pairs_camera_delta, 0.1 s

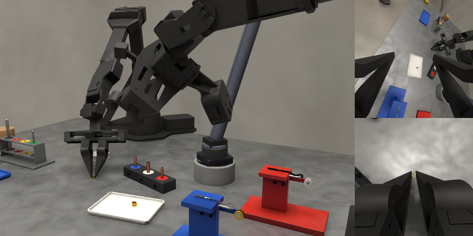R -206 136 824, 1 97 -25, -100 1 -2, 7. L -87 -12 492, -63 52 57, 21 -59 78, 66. Camera 321, -1 -98 -21

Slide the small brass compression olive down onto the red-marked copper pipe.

R: position x=+0 y=+0 z=+1 rotation rx=+0.3 ry=+0.1 rz=+0.0 grip=-7 | L: position x=+0 y=+0 z=+0
